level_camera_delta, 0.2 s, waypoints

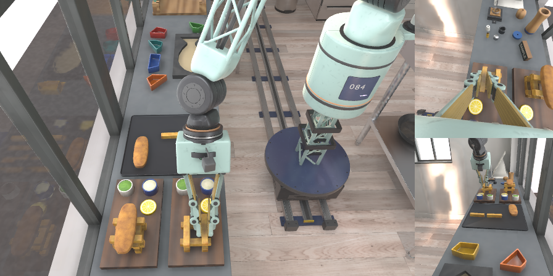R -3 706 307, 2 86 -51, -100 0 -3, 15. Camera 793, 0 76 64, 100 -1 0

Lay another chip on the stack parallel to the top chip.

R500506500500500500499
